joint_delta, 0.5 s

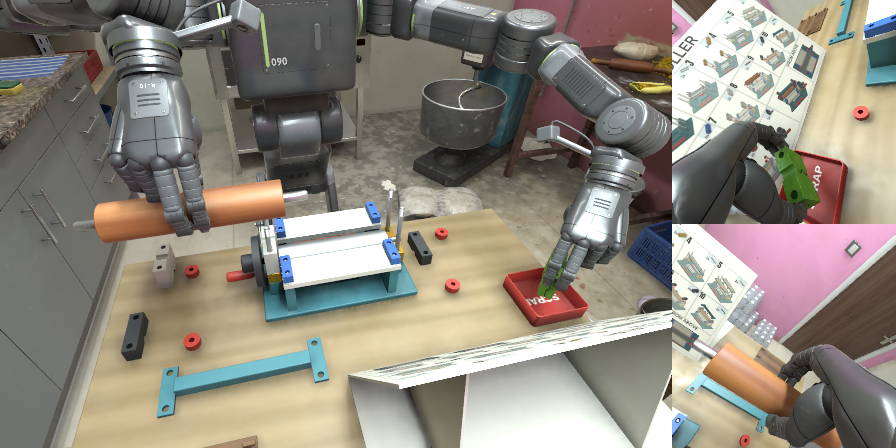R joints 111 37 -100 82 79 -69 49, 606 -194 1175, 0 0 -100, 100 -1 0, 38, tips 15 19 124, 23 72 125, 6 72 126, -10 43 55, -22 42 50. L joints 86 41 -96 47 121 -55 -50, 638 325 987, 0 0 -100, -70 72 0, 67, tips 15 -6 125, 24 -88 126, 6 -88 125, -10 -43 56, -22 -42 51. Torso joints 364. Base. Camera 966 -115 1429, -75 17 -64, 23 97 -1

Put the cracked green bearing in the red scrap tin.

R501500501500501499499485t502525493i499488497m499486495r500499500l501500501 L467488516469505509469485t501479498i499510500m499511499r500501500l501501501 B500500500
